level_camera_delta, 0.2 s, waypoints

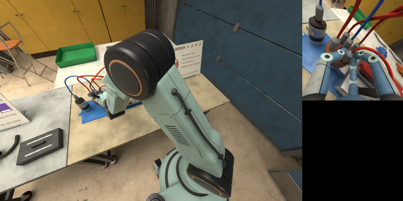R -322 516 419, -59 37 71, 74 -11 67, 10, tips 0 -24 150, 6 4 144, -5 6 143. Base. Head -20 55. Camera 697, 0 82 58, 100 0 0

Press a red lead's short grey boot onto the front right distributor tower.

R499509502499498498490t500518493i486490491m511489491 B500500500
